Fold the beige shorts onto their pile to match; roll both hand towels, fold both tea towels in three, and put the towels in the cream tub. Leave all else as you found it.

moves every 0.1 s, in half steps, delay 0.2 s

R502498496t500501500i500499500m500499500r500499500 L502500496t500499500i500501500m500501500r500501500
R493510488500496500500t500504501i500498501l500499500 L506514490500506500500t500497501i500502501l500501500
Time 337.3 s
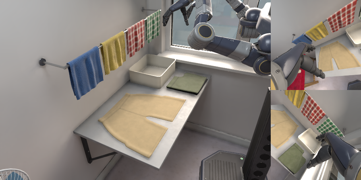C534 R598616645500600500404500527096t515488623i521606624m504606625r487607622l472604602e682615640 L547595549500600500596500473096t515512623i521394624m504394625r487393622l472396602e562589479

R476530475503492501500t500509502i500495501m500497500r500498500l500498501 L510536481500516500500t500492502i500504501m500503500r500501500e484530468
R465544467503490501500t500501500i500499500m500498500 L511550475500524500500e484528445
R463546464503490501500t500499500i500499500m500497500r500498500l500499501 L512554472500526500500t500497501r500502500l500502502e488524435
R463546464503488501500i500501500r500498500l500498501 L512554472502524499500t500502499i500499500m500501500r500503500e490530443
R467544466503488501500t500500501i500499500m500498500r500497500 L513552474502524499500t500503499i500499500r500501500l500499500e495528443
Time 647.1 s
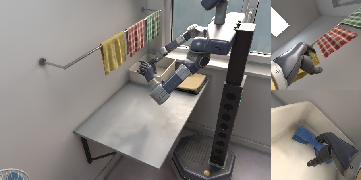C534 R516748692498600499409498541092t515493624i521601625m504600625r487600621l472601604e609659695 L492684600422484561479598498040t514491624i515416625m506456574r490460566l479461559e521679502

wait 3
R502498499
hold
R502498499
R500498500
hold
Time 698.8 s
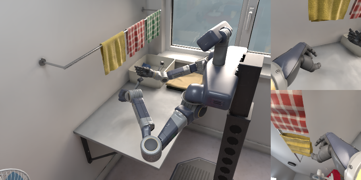C534 R490689604449439439420508559018t515523624i515570625m506543574r490540566l478539559e611700621 L475699529523578558586512450017t515475625i515431626m506456574r490460566l479461559e502686412

L480488509520490495500
L478486510524488493500e507532505
L478488510525488495500e509532504
L480488509523488496500
L482490508523488496500
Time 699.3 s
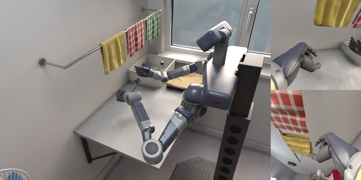C534 R490689604449439439420508559018t515523624i515570625m506543574r490540566l478539559e611700621 L471697532521568570590516458017t515475625i515431626m506456574r490460566l479461559e504691412

L483492507525486495500
L482494506525486495500
L485494506523488496500
L487496505523488496500
L490498503525490495500
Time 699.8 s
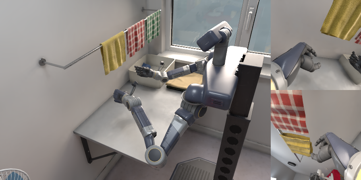C534 R490688604449439439420508559018t515523624i515570625m506543574r490540566l478539559e611700621 L465694535514549586594519474017t515475625i515431626m506456574r490460566l479461559e508703415

L490500503526494497500
L490500503526494497500
L492500502528494496500e529540518
L492502502528494496500
L492502502526494497500
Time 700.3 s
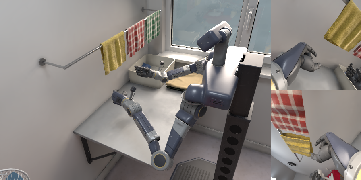C534 R490688604449439439420508559018t515523624i515570625m506543574r490540566l478539559e611700621 L461693536509526596597520486017t515475625i515431626m506456574r490460566l479461559e515717420

L494502501526494497500
L493502500526494497500
L495500499526494497500
L495500499526496497500
L494498501521504492500
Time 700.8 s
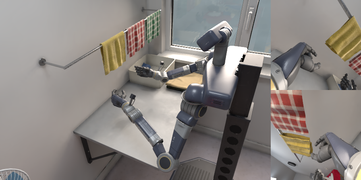C534 R490689604449439439420508559018t515523624i515570625m506543574r490540566l478539559e611700621 L458693537504501600598519496017t515475625i515431626m506456574r490460566l479461559e523727425

L491494501515514489500
L492492498511518487500
L491490496509516488500
L492486498509518488500
L492484498511518487500
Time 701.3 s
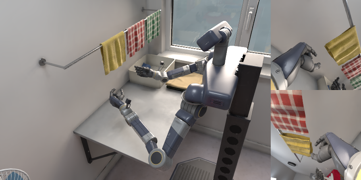C534 R490689604449439439420508559018t515523624i515570625m506543574r490540566l478539559e611700621 L456691537511484598599511490017t515475625i515431626m506456574r490460566l479461559e513712417

L492482498511518487500
L494482497511518487500
L493480495509518488500
L493478495509518488500
L494476497511518487500
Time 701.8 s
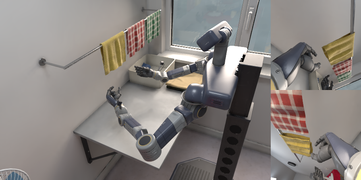C534 R490689604449439439420508559018t515523624i515570625m506543574r490540566l478539559e611700621 L454686536525472593596501474017t515475625i515431626m506456574r490460566l479461559e500687415

L494478497512516489500
L498486497506510494500
hold
hold
hold
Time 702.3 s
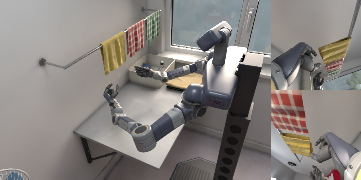C534 R490689604449439439420508559018t515523624i515570625m506543574r490540566l478539559e611700621 L452681535534463586592495461017t515475625i515431626m506456574r490460566l479461559e496676418

R489494504 L484492509
R473490509 L467486519
R469490511 L464484521
R473490509 L467486519
R475486505 L472484516
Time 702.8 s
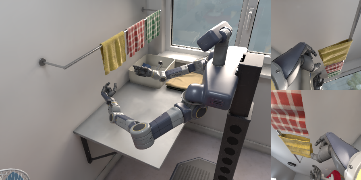C534 R486687606449439439420508559018t515523624i515570625m506543574r490540566l478539559e608700621 L448679538535463586592495461017t515475625i515431626m506456574r490460566l479461559e494675421

R477486504 L475484512
R480486502 L479486512
R482486501 L484490512
R484486500e478490501 L487490510
R484486500e479490500 L490490510
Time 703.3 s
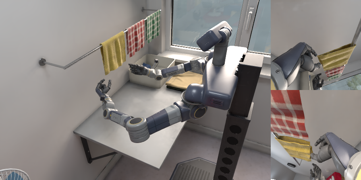C534 R479684607449439439420508559018t515523624i515570625m506543574r490540566l478539559e601698621 L440676542535463586592495461017t515475625i515431626m506456574r490460566l479461559e490672428

R485486497e481492499 L494490513
R488484495e484494500 L497490515
R488484495e486496499 L503492517
R490484494e486496499 L504492514
R495490496e493496500 L504496507
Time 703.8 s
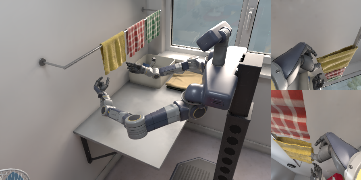C534 R474680607449439439420508559018t515523624i515570625m506543574r490540566l478539559e596695621 L437673546535463586592495461017t515475625i515431626m506456574r490460566l479461559e488671432

R501496497e496498500
Re497500499 Le499496505
hold
hold
hold
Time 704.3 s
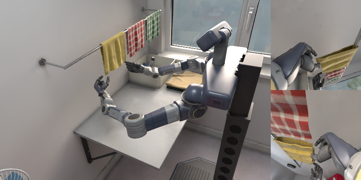C534 R473679606449439439420508559018t515523624i515570625m506543574r490540566l478539559e595695621 L438673548534463586592495461017t515475625i515431626m506456574r490460566l479461559e487671433

L502498499
hold
L503496501
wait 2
L503498498
hold
R502494496 L504496502
R499488491 L505490509
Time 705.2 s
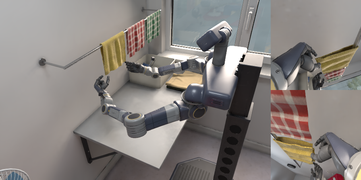C534 R473679606449439439420508559018t515523624i515570625m506543574r490540566l478539559e595695621 L438673548534463586592495461017t515475625i515431626m506456574r490460566l479461559e487670433

R496486489 L506486515
R495486487 L509486516
R497486488 L511488515
R498486489 L512490514
R498486489 L513492511
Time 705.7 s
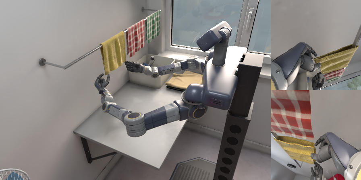C534 R472677604449439439420508559018t515523624i515570625m506543574r490540566l478539559e594695621 L439670551534463586592495461017t515475625i515431626m506456574r490460566l479461559e487670435

R497488488 L513494506
R497490488 L512498505
R498490489 L513498502
R498490489 L514498504
R498490489 L512498505
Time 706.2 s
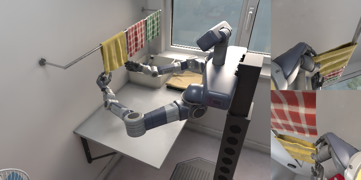C534 R470673602449439439420508559018t515523624i515570625m506543574r490540566l478539559e593695621 L441669554534463586592495461017t515475625i515431626m506456574r490460566l479461559e487671435

R498490489 L511496507
R498492489 L512496509
R500494493 L510498506
R501496497
hold
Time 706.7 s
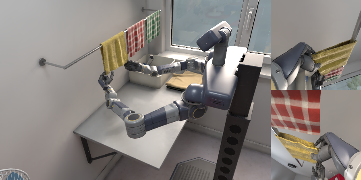C534 R469671599449439439420508559018t515523624i515570625m506543574r490540566l478539559e592696620 L444669556534463586592495461017t515475625i515431626m506456574r490460566l479461559e487672435

hold
hold
L503498501
hold
R504498500
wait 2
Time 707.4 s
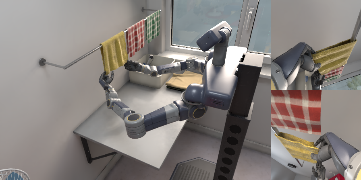C534 R469671599449439439420508559018t515523624i515570625m506543574r490540566l478539559e592696620 L444669556534463586592495461017t515475625i515431626m506456574r490460566l479461559e487673435

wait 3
R506502503 Lt500499500i500501500
R509508508 Lt500497500i500503500
R512508509e504496502 L503498498
R510508506e504494502 Li500503499
R510504501e503500501 Lt500498500
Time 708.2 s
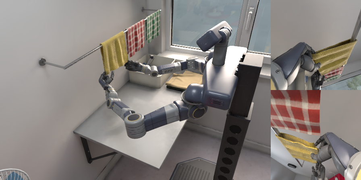C534 R470672600449439439420508559018t515523624i515570625m506543574r490540566l478539559e593696621 L444669556534463586592495461015t515474625i515432626m506457574r490460566l479461559e487673435

R510502501e503500501 Lt500496500i500503500
R511500496e505500501 L503498498t501495499i501505499
R516498491e507504500 Lt500497500i500502500
R520498486e513508499 Lt500497499i500503499
R522496487e515510498 Lt501494499i501505499m500500498r500500498l500500499
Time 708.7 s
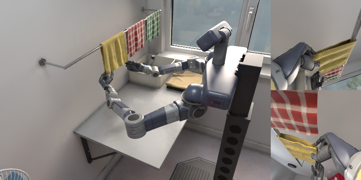C534 R473673601449439439420508559018t515523624i515570625m506543574r490540566l478539559e596696621 L445669556534463586592495461008t515469625i515437625m506457574r490460566l479461559e487673435

R521496488e513508499 L503498498t500500499i500499500m500500501r499500500l500500501
R516498488e509506499 Lt500497499i500502499m499500500r500500499l501500500
R510496490e503506498 L503498498t499500501i499500501m500500501r500500501l500500501
R506494490e499502498 Li500501501
R502492492e497500499 Lt500498501i500501501
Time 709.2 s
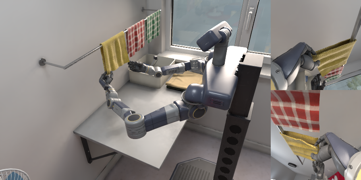C534 R477673598449439439420508559018t515523624i515570625m506543574r490540566l478539559e600698621 L445668556534463586592495461003t515466623i516440624m506457574r490460565l479461559e487673435

R501490490e495502499 Lt500496500i500504500
R499488487e492504498 Lt500495500i500505500
R497490488e492502498 L503498498t500496500i501505500
R499494491e493500500 Lt500496500i501505500
R502496496 Lt500494500i501506499
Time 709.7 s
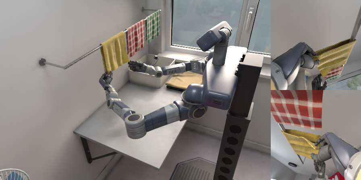C534 R478671595449439439420508559018t515523624i515570625m506543574r490540566l478539559e600699621 L445668556534463586592495461000t515462624i516443626m507457574r490460566l478461560e487673435

Lt500493499i501507498
Lt500493499i501506498
Lt500493497i501509497l501500499
Lt501489496i502513496m500500497r500499498l501500498
Lt501486494i502517494r500500497l501500497
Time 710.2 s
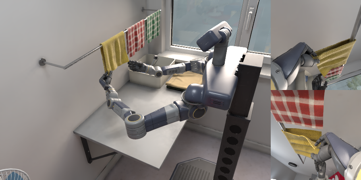C534 R477670594449439439420508559018t515523624i515570625m506543574r490540566l478539559e600699621 L445668555534463586592495461000t515460626i516444627m507457574r490460566l478461560e487673435

Li503516495m500500497r500500497
Lm500500497r500500497l501500497
Lm500500497r500500497
Lt501483495m500500497r500500497l500500498
Lm500500497r500500497l500500498
